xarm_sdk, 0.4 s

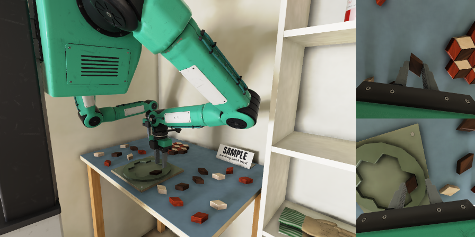R 346 81 74, 1 1 -100, 6 -100 -1, 42. L 525 466 66, 0 0 -100, 32 -95 0, 28. Camera -94 -607 452, 60 77 -21, 79 -62 0
right.set_servo_cartesian([346.5, 81.1, 73.8, -179.6, -0.4, 3.5])
right.set_gripper_position(323)
left.set_servo_cartesian([524.9, 465.8, 65.7, 179.8, -0.2, 18.4])
left.set_gripper_position(215)

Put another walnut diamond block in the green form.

right.set_servo_cartesian([401.7, 35.8, 77.4, -179.6, -0.3, -4.0])
left.set_servo_cartesian([456.1, 369.6, 78.1, 179.8, 0.1, -1.5])
left.set_gripper_position(0)
